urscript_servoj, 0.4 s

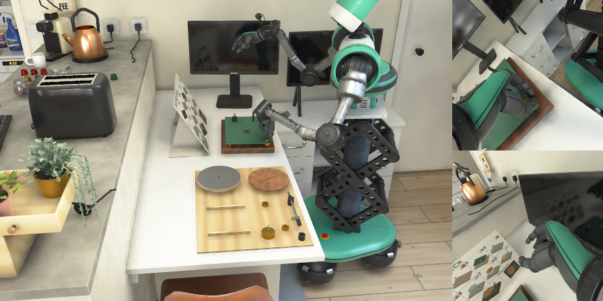R joints 41 16 -8 116 7 -91 79, 603 -199 382, 59 50 -64, 65 -76 1, 20, tips 14 23 124, 15 71 126, 7 44 74, -10 40 66, -22 39 59. L joints 20 42 -27 109 77 -79 -60, 384 135 71, 0 -2 -100, 4 100 -2, 7, tips 22 -38 123, 23 -60 125, 7 -61 125, -10 -40 64, -21 -39 58. Torso joints 265. Base. Camera 184 1952 1034, 19 -85 -49, -98 -21 -2
servoj([0.7237, 0.2719, -0.1403, 2.0331, 0.1260, -1.5863, 1.3838]) # right
rq_move(203) # right
set_thumb([0.014, 0.023, 0.124]) # right
set_index([0.015, 0.071, 0.126]) # right
set_middle([0.007, 0.044, 0.074]) # right
set_ring([-0.010, 0.040, 0.066]) # right
set_little([-0.022, 0.039, 0.059]) # right
servoj([0.3449, 0.7344, -0.4774, 1.9111, 1.3386, -1.3784, -1.0405]) # left
rq_move(235) # left
set_thumb([0.022, -0.038, 0.123]) # left
set_index([0.023, -0.060, 0.125]) # left
set_middle([0.007, -0.061, 0.125]) # left
set_ring([-0.010, -0.040, 0.064]) # left
set_little([-0.021, -0.039, 0.058]) # left
set_torso([0.265])
set_base([0.000, 0.000, 0.0000])

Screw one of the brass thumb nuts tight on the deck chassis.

rq_move(202) # right
set_thumb([0.015, 0.023, 0.124]) # right
set_index([0.015, 0.070, 0.126]) # right
set_ring([-0.010, 0.040, 0.065]) # right
set_little([-0.021, 0.039, 0.059]) # right
servoj([0.3488, 0.7337, -0.4768, 1.9054, 1.3351, -1.3787, -1.0429]) # left
rq_move(144) # left
set_thumb([0.015, -0.017, 0.125]) # left
set_index([0.023, -0.076, 0.126]) # left
set_middle([0.006, -0.076, 0.125]) # left
set_ring([-0.010, -0.040, 0.065]) # left
set_little([-0.021, -0.039, 0.059]) # left
set_base([0.000, 0.000, 0.0002])
